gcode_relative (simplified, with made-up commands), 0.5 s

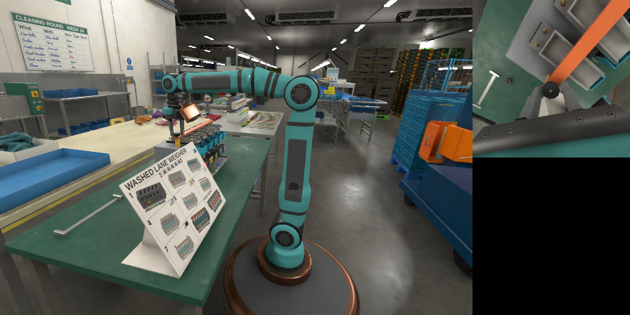R 371 459 266, 1 0 -100, 37 -93 0, 39. Base. Camera -708 437 531, 91 -23 -34, -24 -97 2

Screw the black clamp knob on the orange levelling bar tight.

G91 G1 X-0.6 Y0.1 Z-0.3 A-0.3 B-0.2 C0.4 S15.8
